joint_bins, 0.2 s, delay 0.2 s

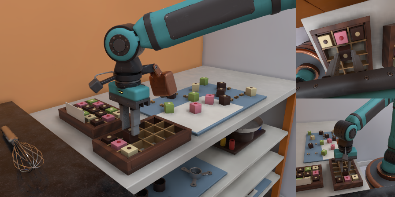R joints -50 6 102 0 72 123, 480 497 70, 0 0 -100, 96 29 0, 29. Camera -91 720 371, 85 -41 -34, -45 -89 -3

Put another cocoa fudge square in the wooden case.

128 128 128 128 128 128 65
